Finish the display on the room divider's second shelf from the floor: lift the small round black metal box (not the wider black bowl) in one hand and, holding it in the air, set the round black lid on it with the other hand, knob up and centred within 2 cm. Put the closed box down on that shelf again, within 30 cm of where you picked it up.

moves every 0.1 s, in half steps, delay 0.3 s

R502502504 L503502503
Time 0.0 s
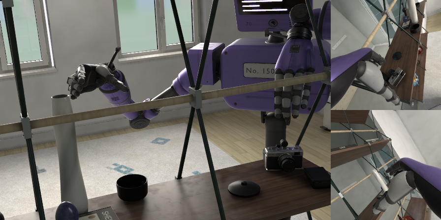C518 R430610692547520414420469449168t526482716i537682718m507683719r478684713l451681680e453698853 L606627646500600500541500591168t526519716i537318718m507317719r478316713l451319680e733569633

hold
Ri501500500m501500500r500482502l500496502
R502500504i503500500m502500500r501428488l503461511
Ri504500500m503500500r503399448l510407492
Rm503500500r504419408l513398442
Rr504465429l508440421
Rr501494469l502487442
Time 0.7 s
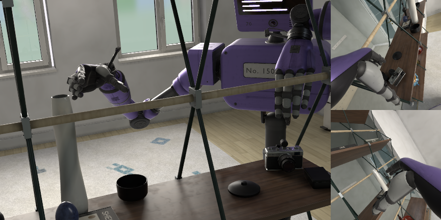C518 R430610692547520414420469448168t526482716i539682718m509683719r478626707l453650690e453698853 L606627646500600500541500591168t526519716i537318718m507317719r478316713l451319680e733569633

Rr500500495l500501480
Rr500500496l501500496
Rl501501497 Li499500500m500503500
Rr500500496l501501497 Li497500500m500534497r500518502l500503502
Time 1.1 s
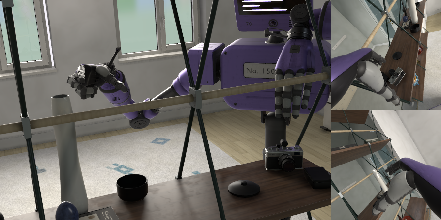C518 R430610692547520414420469449168t526481716i541682718m511683719r482569623l462567609e453697853 L606627646500600500541500591168t526519716i537318718m507317719r478316713l451319680e733569633

Rr500500497 Li493500499m501576474r501572489l504533510
Rr500501497l500501498 Li492500499m503591433r503601448l510592493
Li494499499m503562427r504581408l511605445
Rr500501498 Lm503524452r503534429l507562420
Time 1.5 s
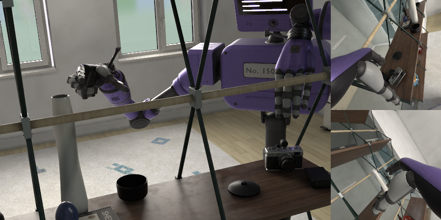C518 R430610692547520414420469449168t526481716i541682718m511683719r483569619l463568606e453698853 L606627646500600500541500591162t526519716i534318718m507343717r478331714l451323682e733569633

Li499500500r501506469l503514440
Lm500501490l501499480
Lm500500492r501500496l501500497
R504500498t500504501i500493501m500496500 L500502504t500496501i500511502r500498492l500499496
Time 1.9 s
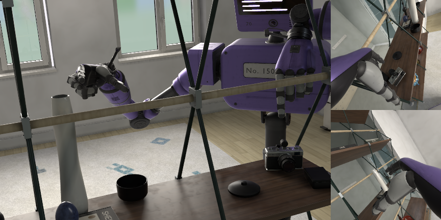C518 R430610692547520414420469449168t526481716i541682718m511683719r483570616l463569604e453698853 L607627646500600500541500591122t526519716i527317717m511424639r482431625l462433618e733568633

R510496478506504500500t500512502i500485501m500488500 L491506510t500488501i500519502
R519492453513506499500t500512501i501487500m500488500 L483510516t500488501i500516501r500499497
R526488433517508499500t500513500i501490500m500488500 L479516517501498502500t500487500i500512500
R529490425519510499500t500508500m500495500 L479518517502496504500t499488500i499513500
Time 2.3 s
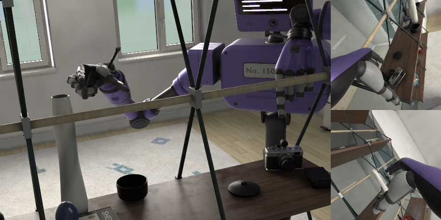C518 R430610691547521414420469449168t526484717i541676719m511680719r483570616l463569604e452696853 L606627646500600500541500591115t526516717i527326719m511424630r483430617l462432606e732569633

R525490440517512499500m500495500 L484516518502496504500t499487500i499513500
R517492463511512500500m500499500 L489510515500496504500t500487500i500512500
R511494480504508500500t500505500i500497500m500497500r500501497l500500498 L491508515500496506500t500488500i500512500
R512498482504506500500t500501500i499500500m500499500r500501500l501500500 L491508515502496506500t500489500i500512500
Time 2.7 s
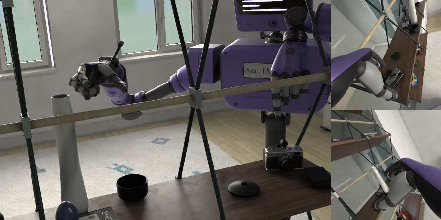C518 R435609676544531416417478448139t527500718i542663720m511667719r483570616l463569604e438674849 L601630649499600500539500592086t526497718i526346719m511424630r483429616l462431605e726568633

R512498478504506500500t500504500i500498500m500496500r500501498l501500498 L491508510502496504500t500489500i500512500
R510498478506506500500t500497500i500502500m500499500r500500501l500500501e472432479 L490508508502496504500t500489500i500512494
R510500483506504500500i500501500 L492508512502496504500t500490500i500512487
R507496486504506500500 L491508515502496504500t500490499i502512480
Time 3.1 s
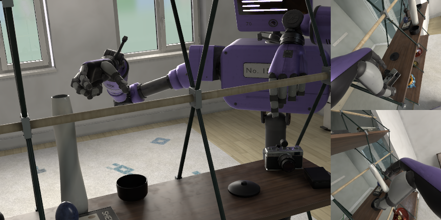C518 R437608669540537416415481451134t527503718i541662720m511664719r483571615l463569603e433663847 L599632652495600501536501593063t526482718i526362719m511424630r483429616l462431605e724568632

R506496482504506500500r500500501 L490508513502496504500t500490493i502510486
R508496477506506500500 L491510510502496504500t501490487i502510493
R511496474506504500500e488526399 L491510510502494506500t502491485i501503499
R513496473504504500500e493544386 L490510513502494506500t502489485i501504499
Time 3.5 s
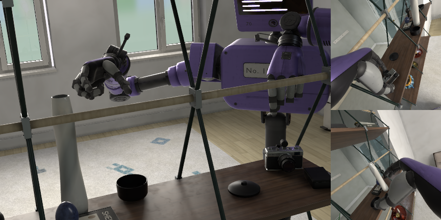C518 R439607664538541417413484453136t527501718i541663720m511663719r483571615l462569604e430652844 L597633653493600501533501594040t526468717i528380701m511424630r483429616l462431605e722568632

R513496475504504500500e498544382 L489510515502496504500t501490491i500502500
R511496476504504500500e501538384 L490510513502496504500t501494499i500501500
R512494471506504500500e503530384 L490510513502494504500t499502505i500504499m500499498r500500498l501500498
R515496459508506499500 L487512516502494506500t500505502i500501500m500499501r499500500l501500500
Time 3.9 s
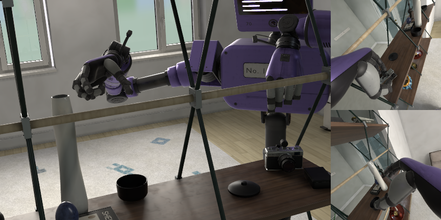C518 R441607657536546418412487455136t527500718i541663720m511663719r483570616l462569604e428656829 L594635655489599502528501596022t528453698i530386698m511424630r483429616l462431605e719568632

R520492450511506500500 L484514518501492508500t501500496m500500501r500500501
R521492448513506499500 L482516518501492508500t501494495r500500501
R522490443513508499500 L482518520503490507500
R524490433515508500500 L479518522503490507500
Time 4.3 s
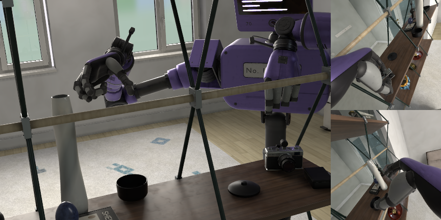C518 R443606649533551420410491457136t527500718i541663720m511663719r483570616l462569604e428657809 L591638657486599502524501597022t528454699i530388698m511424629r482430615l463431604e715568631

R527490430517510499500 L477520523504490509500t500499500e474514494
R524492438515508500500 L480518519503490507500
R520494455509506501500 L486514519502494506500
R509496481 L491506515502498504500
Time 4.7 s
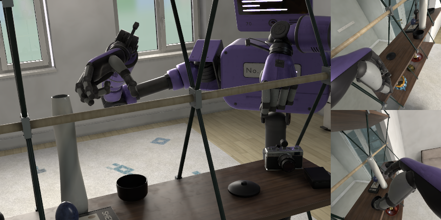C518 R447605636530560425408498461136t527500718i541663720m511663719r483570616l462569604e430649783 L586641661480598502516501599016t529448695i530388698m511424630r483430616l463431605e708568631

L496502510501500502500
R498500505
hold
hold
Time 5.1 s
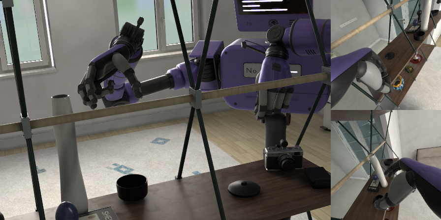C518 R450604627527565429406500465136t527500718i541663720m511663719r483570616l462569604e433645773 L583644663476597502511500599016t529448695i530388698m511424630r483430616l463431605e704568631

hold
R502502506 L503502507
hold
hold
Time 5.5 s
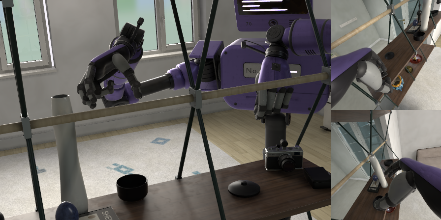C518 R450604627527564428406500465136t527500718i541663720m511663719r483570616l462569604e433646774 L583644663476597503512500599016t529448695i530388698m511424630r483430616l463431605e704568631

R502500504
hold
hold
R502500504
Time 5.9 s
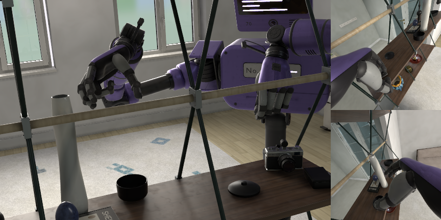C518 R450604628527564428406500465136t527500718i541663720m511663719r483570616l462569604e432646774 L583644664476597503512500599016t529448695i530388698m511424630r483430616l463431605e704568631

R502504504
R501510502e502496488 L502500504e507520495
R501514502e499496492 Le509522496
R500516504e501502491 Le509526496
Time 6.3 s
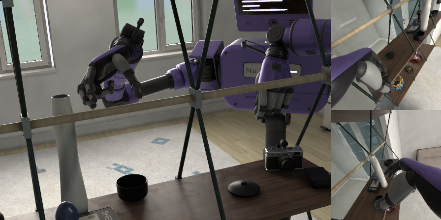C518 R450604628527564428406500465136t527500718i541663720m511663719r483570616l462569604e432646774 L583644664476597503512500599016t529448695i530388698m511424630r483430616l463431605e704568631

R500516504e501508491 L500496504e507526497
R502524504500500500500e502514488 Le507530497
R502530504e502518488 Le507532497
R502530504e502522488 Le507534497
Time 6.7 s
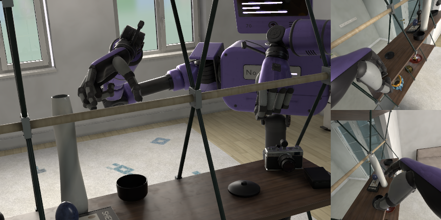C518 R450608628527564428406500465136t527500718i541663720m511663719r483570616l462569604e431646777 L584644664476597503512500599016t529448695i530388698m511424630r483430616l463431605e705570632

R502534504e502526488 Le507536497
R502538504e503530486 Le507538497
R502538504e502534484 Le507540497
R502540504e502536484 Le507542497
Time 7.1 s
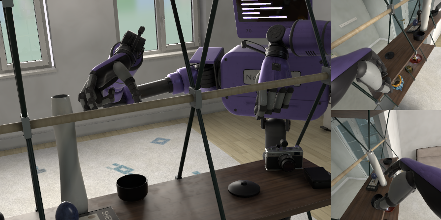C518 R450614628527564428406500465136t527500718i541663720m511663719r483570616l462569604e430650779 L584644664476597503512500599016t529448695i530388698m511424630r483430616l463431605e706574633

R501544502e502538484 Le506542498
R501544502e502540484 Le506542498
R502546504e502540484 Le503542497
R502546504e502540484 Le503542497
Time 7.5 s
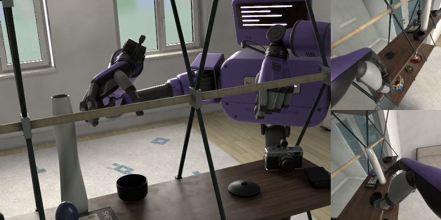C518 R450623628527564428406500465136t527500718i541663720m511663719r483570616l462569604e429658780 L584643664476597503511500599016t529448695i530388698m511424630r483430616l463431605e707579635

R502546504e502542484 Le501542497
R502548504e501542482 Le500544496
R501546502e501542482 Le500542496
R499544503e501540482 Le498542496
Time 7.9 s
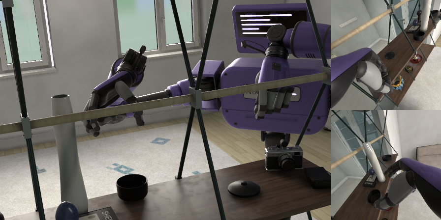C518 R450633628527564428406500465136t527500718i541663720m511663719r483570616l462569604e428666782 L584643664476597503511500599016t529448695i530388698m511424630r483430616l463431605e707585636

R502544504e502542480 Le498544494
R502542504e502542480 Le498544494
R501540502e501540478 Le496542495
R501536502e501538478 Le496542495
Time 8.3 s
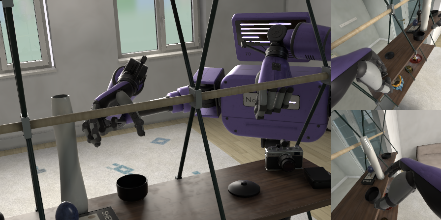C518 R450643628527564428406500465136t527500718i541663720m511663719r483570616l462569604e427674782 L584643664476597503511500599016t529448695i530388698m511424630r483430616l463431605e707591638

R503534503e503538475 Le496542495
R503532503e503536475 Le495540493
R502528504e501530478 Le495536493
R502524504e502526480 Le494532492
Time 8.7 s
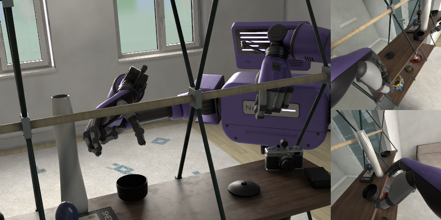C518 R450651628527564428406500465136t527500718i541663720m511663719r483570616l462569604e426682782 L584643664476597503511500599016t529448695i530388698m511424630r483430616l463431605e707596639

R502522504e503522481 L502504504e496530491
R502518504e503518481 Le496528491
R502514504
R501508502e503510481 Le495522489
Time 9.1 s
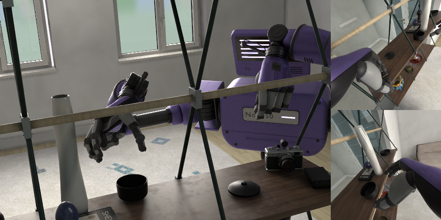C518 R450657628527564428406500465136t527500718i541663720m511663719r483570616l462569604e425687782 L584643664476597503512500599016t529448695i530388698m511424630r483430616l463431605e707600640

R501504502
R502504504 L502504504
hold
hold
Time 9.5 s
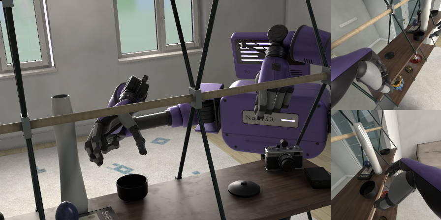C518 R450659628527564428406500465136t527500718i541663720m511663719r483570616l462569604e425689782 L584643664476597503512500599016t529448695i530388698m511424630r483430616l463431605e706602640

hold
hold
L499502503
L496504502
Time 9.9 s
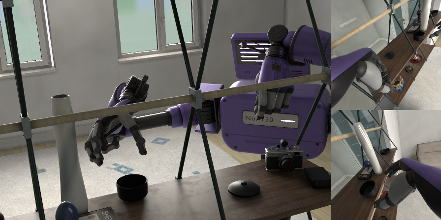C518 R450659628527564428406500465136t527500718i541663720m511663719r483570616l462569604e425689782 L584644664476597503512500599016t529448695i530388698m511424630r483430616l463431605e706602640

L489510500501496497500e488504496
L481516497503492497500e478496505
L471522493504490494500e472490510
L464526487504488494500e463484515
